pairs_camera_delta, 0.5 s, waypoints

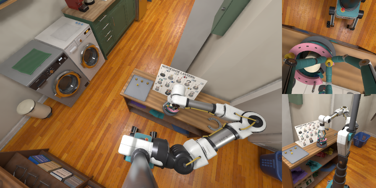R 243 106 925, 1 42 91, -79 -55 26, 14, tips 0 -13 199, 12 7 199, -12 6 199. Base. Camera 1014, 0 -42 -91

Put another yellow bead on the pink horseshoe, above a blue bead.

position x=+1 y=+3 z=+6 rotation rx=+0.1 ry=+0.0 rz=+0.0 grip=-14 thumb thumb_x=+0 thumb_y=+1 thumb_z=+0 index index_x=+0 index_y=+0 index_z=+1 middle middle_x=+0 middle_y=+0 middle_z=+1 | base forward=+0 left=+0 turn_left=+0.0
